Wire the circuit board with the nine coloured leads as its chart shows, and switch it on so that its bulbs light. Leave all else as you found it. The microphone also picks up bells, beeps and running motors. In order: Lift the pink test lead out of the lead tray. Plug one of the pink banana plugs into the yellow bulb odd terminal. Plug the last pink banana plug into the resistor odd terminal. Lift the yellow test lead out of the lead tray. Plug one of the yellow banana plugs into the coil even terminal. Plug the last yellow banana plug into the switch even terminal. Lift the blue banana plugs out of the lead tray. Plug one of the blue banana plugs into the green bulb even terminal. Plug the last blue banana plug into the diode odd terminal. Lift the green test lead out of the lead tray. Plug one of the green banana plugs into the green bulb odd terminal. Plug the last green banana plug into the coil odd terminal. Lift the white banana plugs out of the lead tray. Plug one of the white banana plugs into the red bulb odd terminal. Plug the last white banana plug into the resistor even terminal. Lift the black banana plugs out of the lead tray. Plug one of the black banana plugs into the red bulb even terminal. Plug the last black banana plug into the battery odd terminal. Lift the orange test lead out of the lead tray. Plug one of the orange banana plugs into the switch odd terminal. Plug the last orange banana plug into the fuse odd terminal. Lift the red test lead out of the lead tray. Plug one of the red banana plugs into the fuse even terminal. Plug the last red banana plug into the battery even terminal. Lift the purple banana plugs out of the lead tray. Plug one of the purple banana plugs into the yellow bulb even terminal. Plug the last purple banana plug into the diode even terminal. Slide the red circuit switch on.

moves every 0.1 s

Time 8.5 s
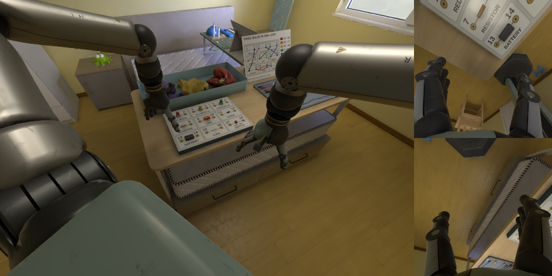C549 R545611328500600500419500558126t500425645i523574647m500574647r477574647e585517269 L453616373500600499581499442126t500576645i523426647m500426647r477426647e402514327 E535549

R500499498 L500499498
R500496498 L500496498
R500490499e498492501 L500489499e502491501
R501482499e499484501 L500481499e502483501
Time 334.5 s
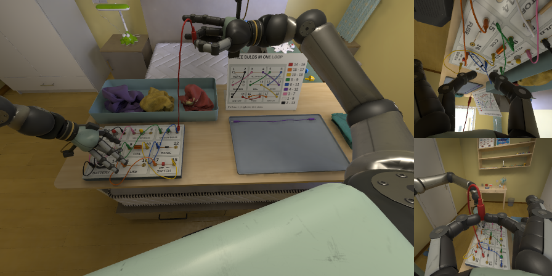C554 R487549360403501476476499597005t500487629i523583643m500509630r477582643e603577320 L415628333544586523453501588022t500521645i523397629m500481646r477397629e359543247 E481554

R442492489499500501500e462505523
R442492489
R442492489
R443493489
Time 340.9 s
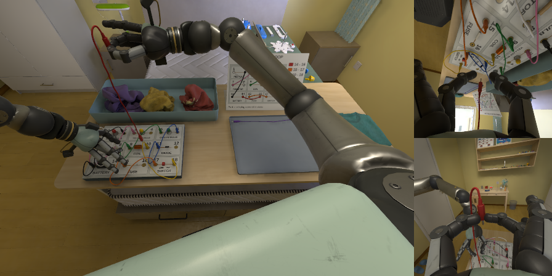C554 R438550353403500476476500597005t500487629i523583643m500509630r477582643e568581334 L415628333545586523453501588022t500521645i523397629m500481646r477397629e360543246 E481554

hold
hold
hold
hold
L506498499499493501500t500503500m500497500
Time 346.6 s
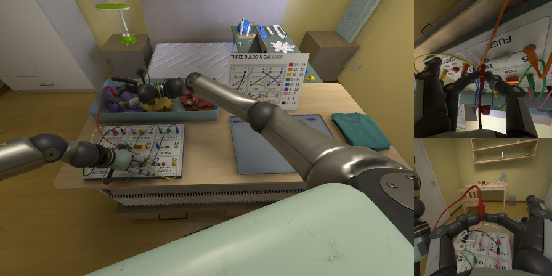C554 R415600367403500476476500597005t500487629i523583643m500509630r477582643e543589331 L429653329532588536415509552004t500510644i523420644m500488646r477415642e361556251 E481554

L502505500
L501505499
L500504498
hold
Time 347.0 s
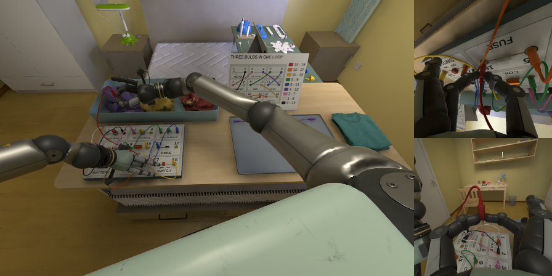C554 R415600367403500476476500597005t500487629i523583643m500509630r477582643e543589331 L429654330532587537415509552004t500510644i523420644m500488646r477415642e361557252 E481554

hold
hold
hold
hold
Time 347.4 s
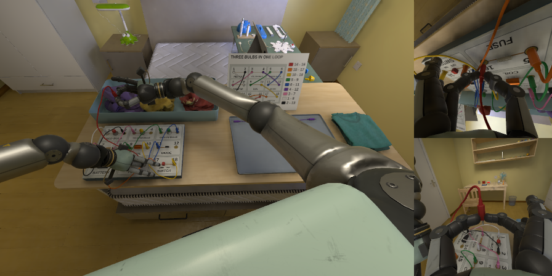C554 R415601367403500476476500597005t500487629i523583643m500509630r477582643e543589331 L429654330532587537415509552004t500510644i523420644m500488646r477415642e361557252 E481554

L500505498
L500506499
L500508498
L500511497
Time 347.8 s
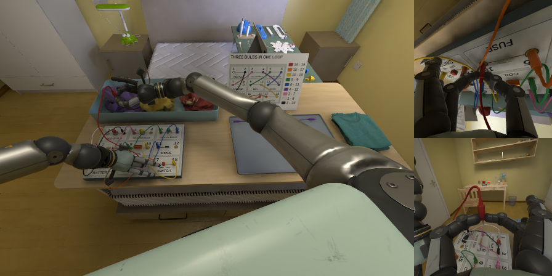C554 R415600367403500476476500597005t500487629i523583643m500509630r477582643e543589331 L429656330532587537415509552004t500510644i523420644m500488646r477415642e361558252 E481554

L500512497
L499513497
L500510497
hold
hold
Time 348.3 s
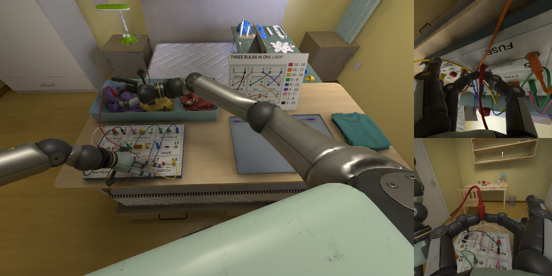C554 R414600368403500476476500597005t500487629i523583643m500509630r477582643e543589332 L429657330533587537415509552003t500509643i523420644m500488646r477415642e361559252 E481554

L500508497t500482491i500499499m500531483r500498499
L500506498t500494496i500490494m500517492r500492494
L501503498t500507501i500486492m500500499r500488491e502498505
L501498498t500512502i500484490m500493501
L500490497t500512502i500488491m500492501r500489491
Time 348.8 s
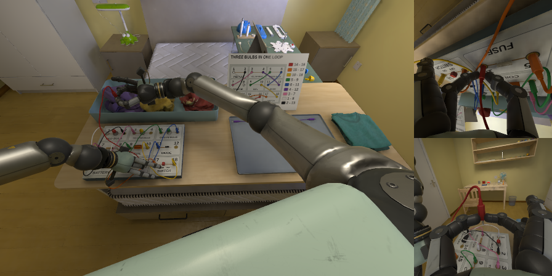C554 R414601367403500476476500597005t500487629i523583643m500509630r477582643e543589331 L429657329532587536415510552010t500514644i523406637m500486646r477405635e362558252 E481554

L499481496m500492501r500492494
L497470491t500504501m500496501
L493461486t500501500i500493494m500499500
L489454480m500501500
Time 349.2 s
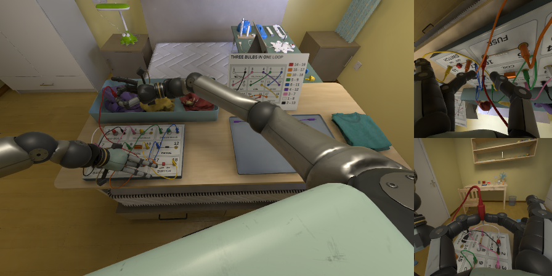C554 R415601367403500476476500597005t500487629i523583643m500509630r477582643e543590331 L427645326532587537415509552025t500522645i523402634m500479647r477397629e359553246 E481554

L487452478e490478467
L485454485500503500500i500498498e493480472
L484460497500508501500e498483486
L484463518500515502500
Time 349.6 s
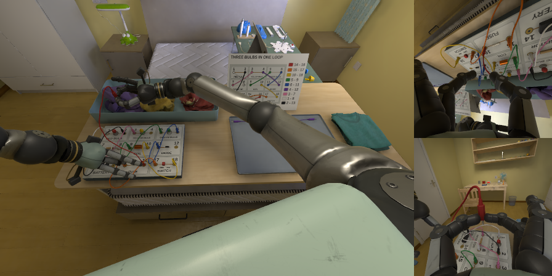C554 R415601367403500476476500597005t500487629i523583643m500509630r477582643e543590331 L420626320533587536418508556023t500521645i523397629m500480647r477397629e356545234 E481554

L484465537500520502500
L484466547501523502500
L484467550502524502500
L484466550502524502500e527475553
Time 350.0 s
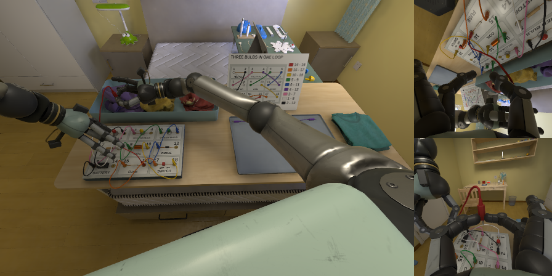C554 R415601367403500476476501597005t500487629i523583643m500509630r477582643e543589331 L413612338541588525440505580023t500521645i523397629m500480647r477397629e361536248 E481554

L484468548502523501500e534472554
L485469545503522501500
L487472541504520500500
L491479531503515500500
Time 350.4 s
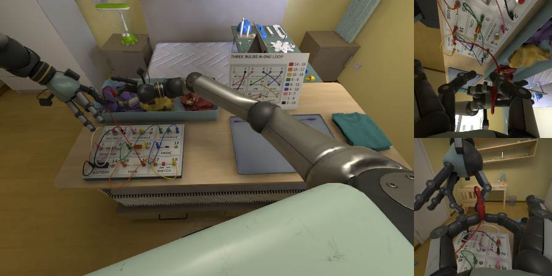C554 R415600367403500476476500597005t500487629i523583643m500509630r477582643e543589331 L406599358547587513470502595023t500521645i523397629m500480647r477397629e378525270 E481554

L494485521503510500500
L497491510
L499497501501501500500
hold
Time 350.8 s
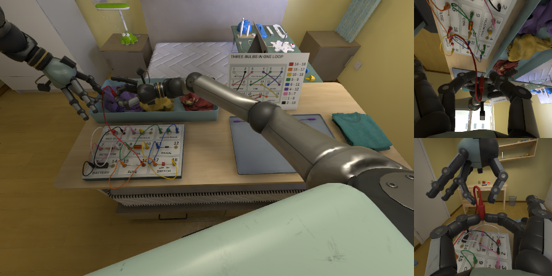C554 R415600367403500476476500597005t500487629i523583643m500509630r477582643e543590330 L404595364549587510479500598023t500521645i523397629m500480647r477397629e386523278 E481554

hold
L501500499
hold
hold
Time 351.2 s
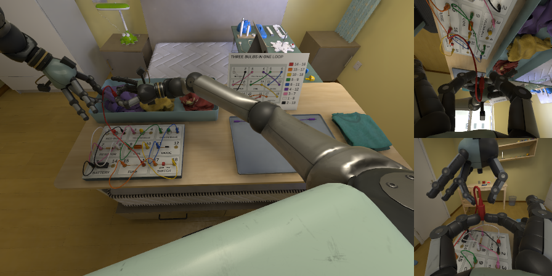C554 R415600367403500476476500597005t500487629i523583643m500509630r477582643e543589331 L404595364549587511479500598023t500521645i523397629m500480647r477397629e386523278 E481554

hold
L504498497500494501500t500502500m500498500
L507496495499487501500
L511495493499480501500t500502500
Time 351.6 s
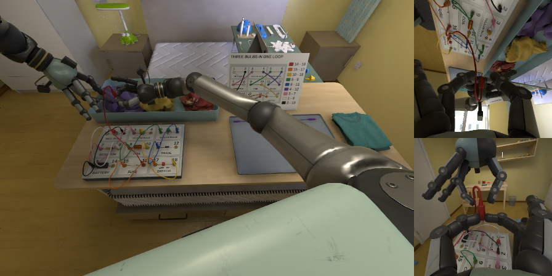C554 R415600367403500476476501597005t500487629i523583643m500509630r477582643e543589330 L405595363547587513473500596025t500522645i523397629m500479647r477397629e382523274 E481554

L514493493500474501500
L516493497501473500500
L518494501501476499500
L516497504501483499500
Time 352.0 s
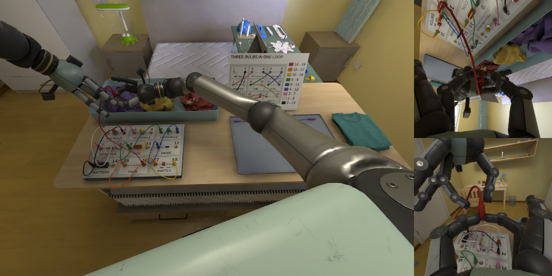C554 R415600367403500476476500597005t500487629i523583643m500509630r477582643e544590331 L410593363539587529440500580027t500523645i523397629m500478647r477397629e373528265 E481554

L512498504500490499500
L507500502500496499500
hold
hold
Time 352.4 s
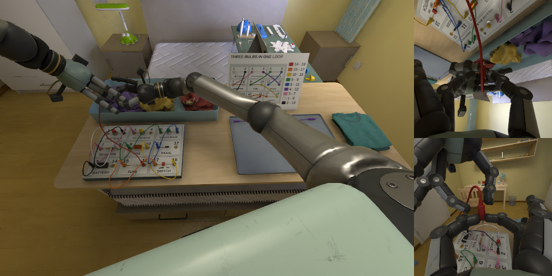C554 R415600367403500476476500597005t500487629i523583643m500509630r477582643e543589331 L414592364536587534430500572027t500523645i523397629m500478647r477397629e372529265 E481554

hold
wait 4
L502499499
hold
hold
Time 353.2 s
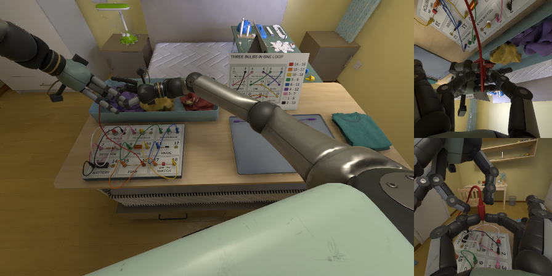C554 R415600367403500476476500597005t500487629i523583643m500509630r477582643e543589331 L414592364536587534431500572027t500523645i523397629m500478647r477397629e372529265 E481554

hold
L504501502t500497500m500503500
L506502504500499500500t500495500m500505500
L506501504
L505500502t500495500m500505500
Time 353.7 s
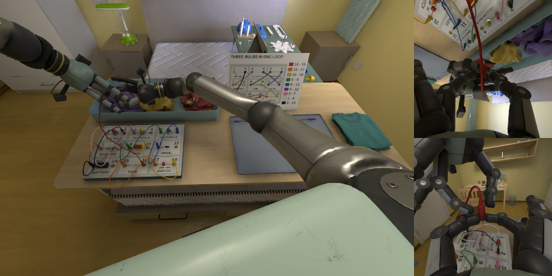C554 R415600367403500476476501597005t500487629i523583643m500509630r477582643e543589331 L416593366536587535430500571020t500520645i523397629m500482647r477397629e373529266 E481554

Lt500495500m500505500
Lt500495500m500505500
Lt500495500m500505500
Lt500495500m500505500
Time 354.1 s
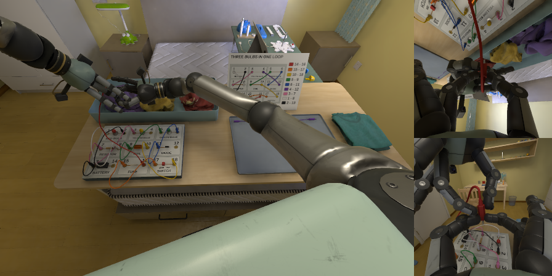C554 R415600367403500476476500597005t500487629i523583643m500509630r477582643e543589331 L416593366536587535430500571012t500515645i523397629m500486647r477397629e373529267 E481554

Lt500501500m500506500
Lm500506500
Lt500498499m500502499
Lt500488496i500503503m500513494r500502502
